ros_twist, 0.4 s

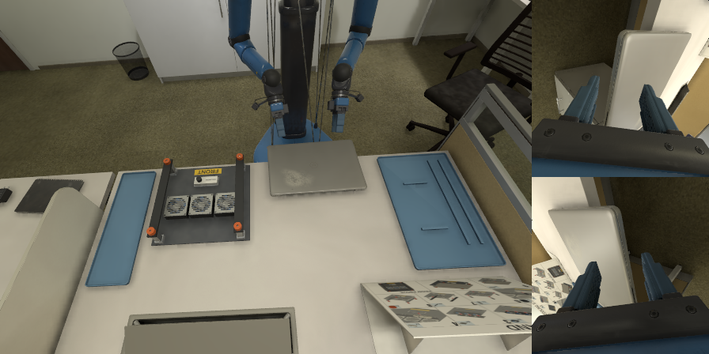R 390 -120 800, 70 11 -71, -71 1 -70, 56. L 392 114 801, 70 -11 -71, 71 0 70, 56. Base. Camera 1150 -175 1598, -56 -2 -83, 5 100 -6

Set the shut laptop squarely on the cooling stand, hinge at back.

right_twist: {linear: {x: 0.006, y: 0.039, z: -0.031}, angular: {x: -0.01, y: -0.69, z: -0.03}}
right_gripper: {position: 0.056}
left_twist: {linear: {x: 0.004, y: -0.041, z: -0.033}, angular: {x: 0.00, y: -0.69, z: 0.03}}
left_gripper: {position: 0.056}
cmd_vel: {linear: {x: 0.000, y: 0.000}, angular: {z: 0.000}}
